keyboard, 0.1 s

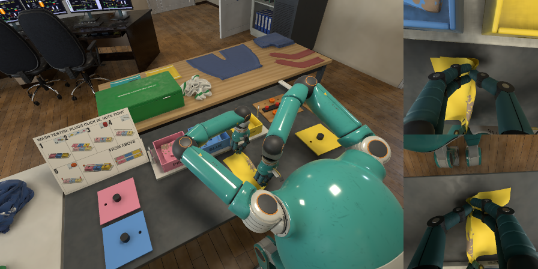R 207 803 481, 0 100 -1, -90 -1 -43, 0, tips 0 -6 143, 12 8 145, -12 8 145. L 123 805 667, 0 100 0, 90 0 43, 0, tips 0 6 143, 12 -7 145, -12 -6 145. Base. Camera 850, -6 71 70, 100 9 0

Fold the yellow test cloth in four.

R> d7 f5 w3 L> d7 f4 w3
